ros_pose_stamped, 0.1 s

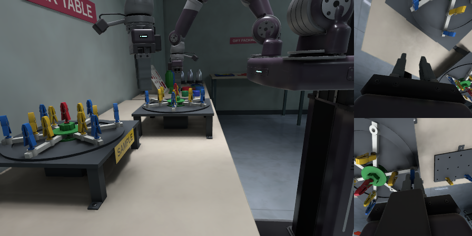R 432 -304 164, 0 0 -100, 0 -100 0, 11. L 473 233 234, -1 0 -100, 37 -93 0, 36. Base. Camera 347 750 291, 9 -96 -27, -100 -8 -3
right_pose: {position: {x: 0.4325, y: -0.3040, z: 0.1643}, orientation: {x: -1.000, y: -0.002, z: -0.001, w: 0.001}}
right_gripper: {position: 0.0107}
left_pose: {position: {x: 0.4733, y: 0.2332, z: 0.2339}, orientation: {x: 0.982, y: 0.190, z: -0.003, w: 0.000}}
left_gripper: {position: 0.0364}
base: {forward: 0.0000, left: 0.0000, turn_left: 0.000}

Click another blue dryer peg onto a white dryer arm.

right_pose: {position: {x: 0.4311, y: -0.3034, z: 0.1518}, orientation: {x: -1.000, y: -0.002, z: 0.000, w: 0.001}}
right_gripper: {position: 0.0000}
left_pose: {position: {x: 0.4731, y: 0.2336, z: 0.2338}, orientation: {x: 0.982, y: 0.190, z: -0.004, w: 0.000}}
base: {forward: 0.0001, left: 0.0001, turn_left: 0.000}
